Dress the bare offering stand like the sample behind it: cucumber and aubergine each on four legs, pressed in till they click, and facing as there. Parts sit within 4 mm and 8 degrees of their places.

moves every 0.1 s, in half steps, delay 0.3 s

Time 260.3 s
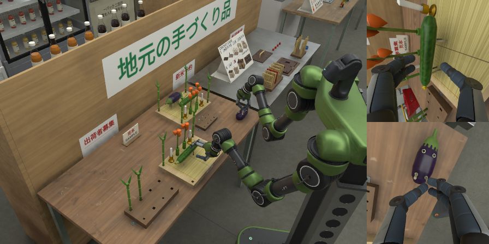C540 R607812670514599509598488486000t500493646i512507647m488506647e635792587 L525811565431557545546582467051t500534645i512467646m488467647e603789476

R502504496t500511495i500492496m500491496
R502508496t500503499i500497499m500497499
R502512496t500499500i500501500m500500501
R502520494t500499500
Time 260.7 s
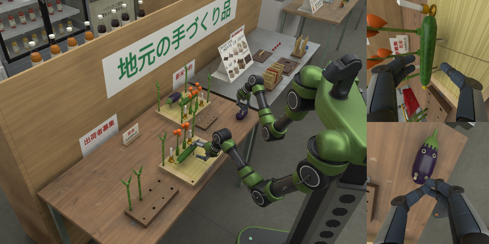C540 R607813670514599509598488486000t500498643i512503645m488503645e636792587 L525811565431557545546582467051t500534645i512467646m488467647e603789476

R504528492
R504528492
Rt500504499i500500502m500498499
Rt500510496i500495500m500493496
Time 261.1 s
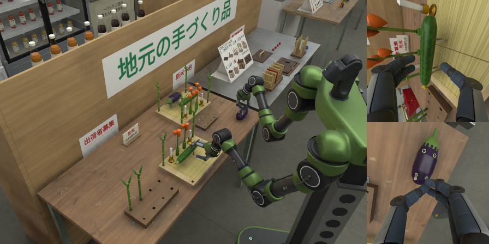C540 R607814670514599510598488485000t500495644i512502644m488504646e636792586 L525811564431557545546582467051t500534645i512467646m488467647e603789476

Rt500514493i500492498m500489494
Rm500490495
hold
R502516498i500492499
R502504500
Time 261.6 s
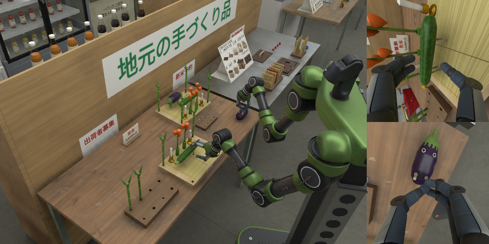C540 R607814670514598511598488485000t500496644i512502643m488502645e636792585 L525811564431557546546582467051t500534645i512467646m488467647e602789477

R500494502t500511494i500494499m500494496
R500486500t500502498i500501501m500501499
R488480496t500492501i500509502m500509501
R464480491t500488502i500511502m500511502
R427486485
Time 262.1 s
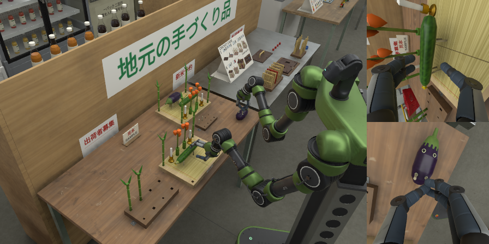C540 R607814670514599510598488486000t500497644i512503644m488502645e636792586 L525811565431557545546582466051t500534645i512467646m488467647e602789477

R389500478498500502500
R361512473i500502501
R345518470498498502500
R339518470498498502500
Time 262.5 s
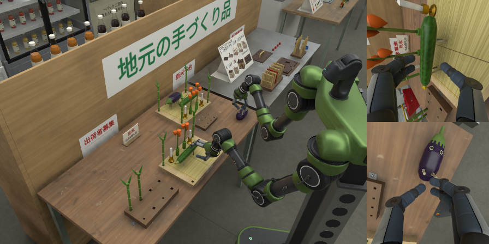C540 R600811669514599509598488486009t500486645i512513646m488512646e633791587 L525811564431557545546582467051t500534645i512467646m488467647e603789476

R339518470
R339518470498500502500
R341518470498500502500
R355522471498500504500
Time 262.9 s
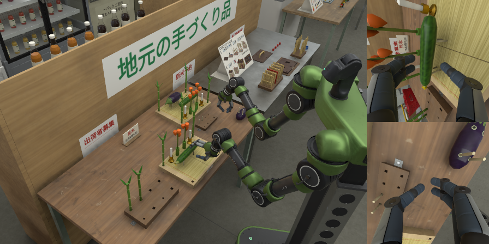C540 R574814665513599507598488486012t500485645i512514647m488514647e624789588 L525811565431557545546582467051t500534645i512467646m488467647e603789476

R381530476
R421540483
R460544489
R488540494
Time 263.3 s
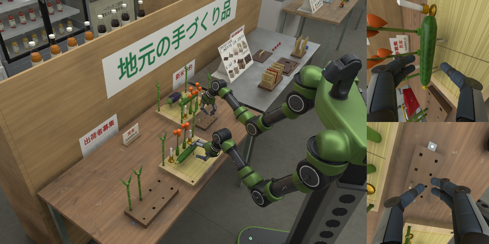C540 R547818661513599506598488487012t500485645i512514647m488514647e612784590 L525811565431557545546582467051t500534645i512467646m488467647e603789476

hold
hold
hold
hold
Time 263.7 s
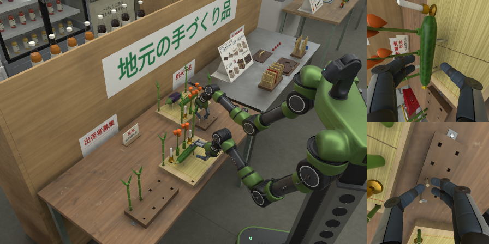C540 R539825659512599506598489487012t500485645i512514647m488514647e607782590 L525811565431557545546582466051t500534645i512467646m488467647e603789476

hold
R502496500t500505500i500495500m500495500
R500496500
Rt500505500i500494500m500495500
Rt500505500i500494500m500494500
Rt500505500i500495500m500495500
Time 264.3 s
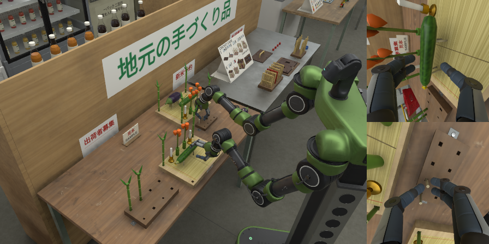C540 R539826659512599506599489487010t500486645i512513647m488513647e608782590 L525811565431557545546582467051t500534645i512467646m488467647e603789476

R504492498t500501499i500498499m500499499
R508472500t500503498i500496497m500498498
R522450505t500506497i500494497m500497498
R561444520t500508497i500493497m500496498
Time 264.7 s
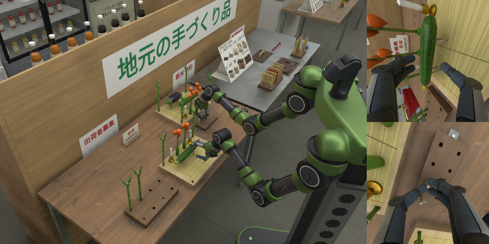C540 R539826659512599506599489487000t500491646i512508648m488506647e607782590 L525811565431557545546582467051t500534645i512467646m488467647e603789476

R605454536t500507497
R640466547i500492497m500497499
R654470552
R656472552
